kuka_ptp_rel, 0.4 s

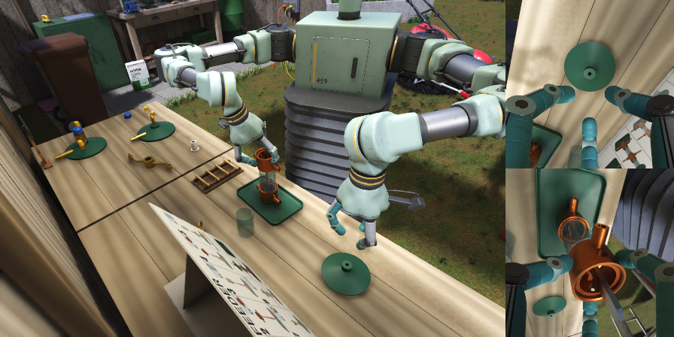R joints 92 40 -90 110 -97 98 82, 403 -112 175, -28 27 -92, -68 63 38, 54, tips 0 -28 145, 33 20 146, -32 19 146. L joints 97 32 -99 87 -116 104 57, 553 180 158, -1 1 -100, 82 58 -1, 39, tips 0 27 147, 23 -13 146, -24 -14 146. Torso joints 396. Base. Camera 1000 211 663, -68 -41 -61, -47 88 -7

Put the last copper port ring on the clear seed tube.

R: PTP_REL {A1 -0.93, A2 -0.03, A3 -0.37, A4 -0.06, A5 -0.61, A6 -0.80, A7 0.09}
R: GRIP(39.0)
R: SET_thumb({thumb_x 0.0, thumb_y -1.2, thumb_z 0.6})
L: PTP_REL {A1 -0.01, A2 -0.03, A3 -0.01, A4 -0.06, A5 0.01, A6 0.00, A7 -0.03}
L: GRIP(38.9)
